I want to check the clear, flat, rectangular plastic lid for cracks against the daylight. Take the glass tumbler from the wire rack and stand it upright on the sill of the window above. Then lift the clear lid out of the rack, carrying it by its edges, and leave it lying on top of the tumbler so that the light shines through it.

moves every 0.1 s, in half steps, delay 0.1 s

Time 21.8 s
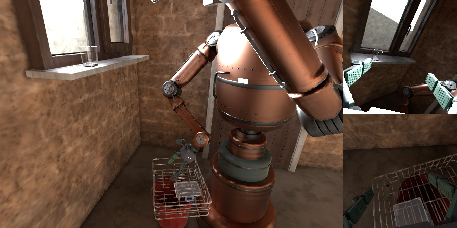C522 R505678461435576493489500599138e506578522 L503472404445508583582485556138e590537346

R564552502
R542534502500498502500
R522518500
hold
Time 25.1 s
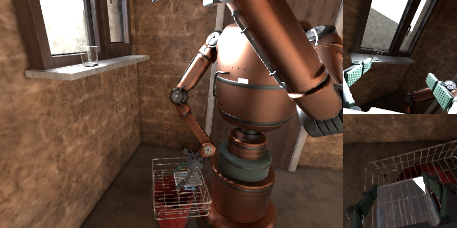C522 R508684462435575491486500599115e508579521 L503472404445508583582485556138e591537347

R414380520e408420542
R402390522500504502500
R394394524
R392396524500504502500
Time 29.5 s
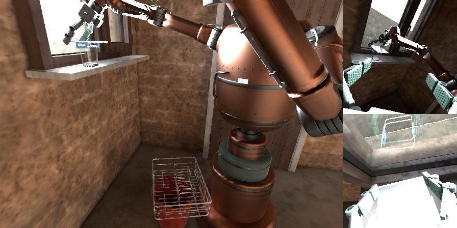C522 R384506483434575505508500600115e478471553 L503472404445508583582485556138e590537347

hold
R498504502
R498508502
R496512502
R496512502
R498512502
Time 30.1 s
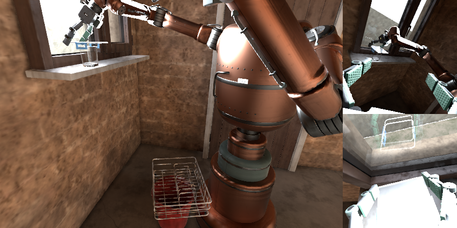C522 R383507483434575505508500600115e478471553 L503472404445508583582485556138e590537347

R500512502
R500512502e502496502
R500512500
R500508500
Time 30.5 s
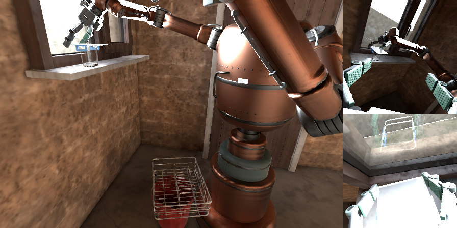C522 R383510484434575506508500600115e478471553 L503472404445508583582485556138e590537347

R502508500
R502506500
hold
R500498500
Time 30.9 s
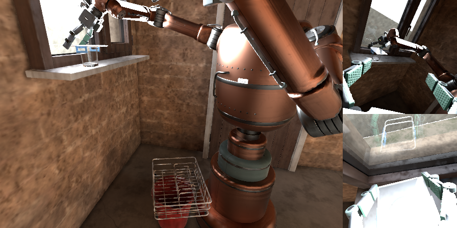C522 R383510484434575505508500600115e478471553 L503472404445508583582485556138e590537347

R500498500
hold
hold
hold
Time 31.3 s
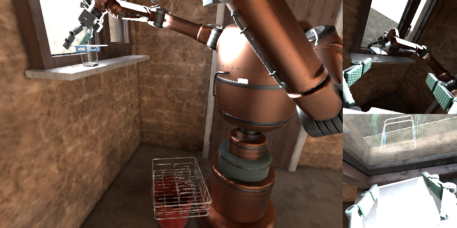C522 R383510484434575505508500600115e478471553 L503472404445508583582485556138e590537347

hold
R502500500500500500523
hold
hold
hold
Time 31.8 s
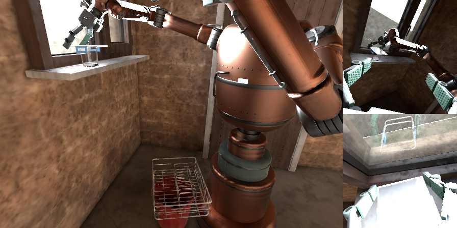C522 R383510484434575505508500600126e478471553 L503472404445508583582485556138e590537347

hold
hold
R502496500
R518480500
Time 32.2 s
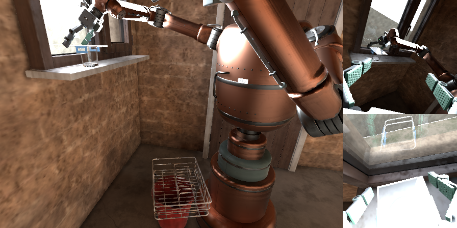C522 R383510484434575505508500600138e478471553 L503472404445508583582485556138e590537347

R540460498
R568440494500500502500
R586428492
R600430490502500506500
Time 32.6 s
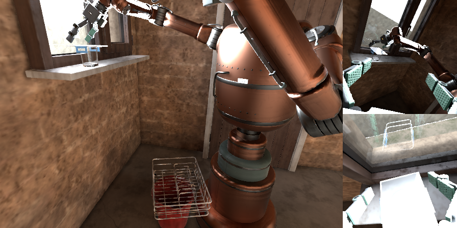C522 R392502483433574505508500600138e480468556 L503472404445508583582485556138e590537347

R608438490502500510500
R614448490502500512500
R614452490502500512500
R608456490502502512500e518474514
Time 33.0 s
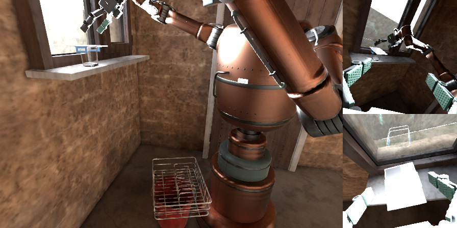C522 R411492481428569505508500600138e484464562 L503472404445508583582485556138e590537347

R600462492502502512500
R586466492502502510500
R572472496502500508500
R546482496
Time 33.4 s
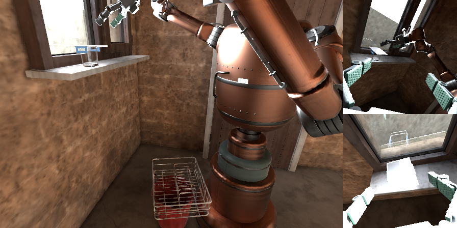C522 R427486480423564506508500600138e486461563 L503472404445508583582485556138e590537347

hold
hold
hold
hold
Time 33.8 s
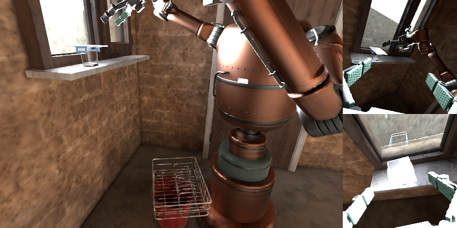C522 R429485480423563506508500600138e486460563 L503472404445508583582485556138e590537347

hold
hold
hold
hold
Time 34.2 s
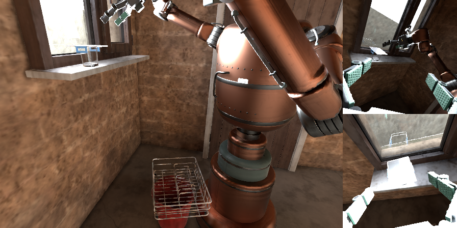C522 R429485480423563507508500600138e486460563 L503472404445508583582485556138e590537347

hold
hold
hold
hold
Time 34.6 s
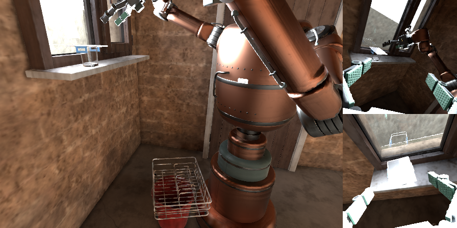C522 R429485480423563507508500600138e486460563 L503472404445508583582485556138e590537347

done
